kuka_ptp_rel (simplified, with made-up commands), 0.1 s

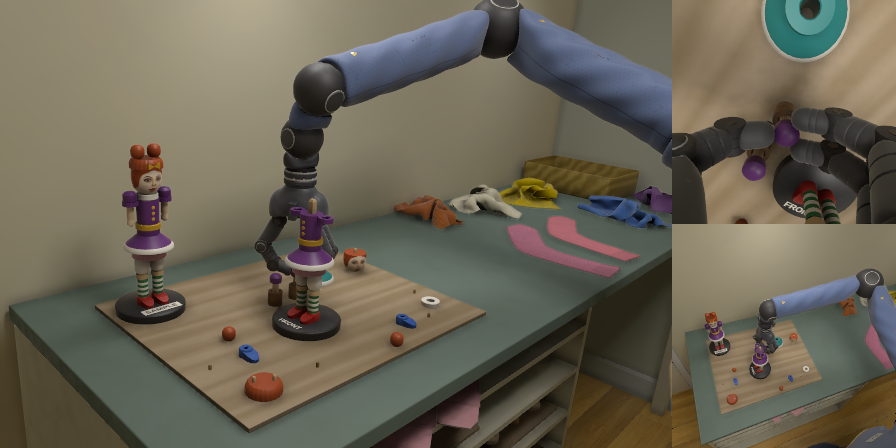R joints 115 18 -118 92 -69 23 -32, 818 -32 54, 0 1 -100, -96 -27 0, 13, tips 0 -19 158, 15 15 160, -15 16 159. Torso joints 512. Camera 290 885 488, 42 -86 -30, -89 -46 6

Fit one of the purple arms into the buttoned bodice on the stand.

PTP_REL {A1 0.86, A2 -0.16, A3 -0.42, A4 0.04, A5 0.23, A6 0.81, A7 0.10}
GRIP(0.0)
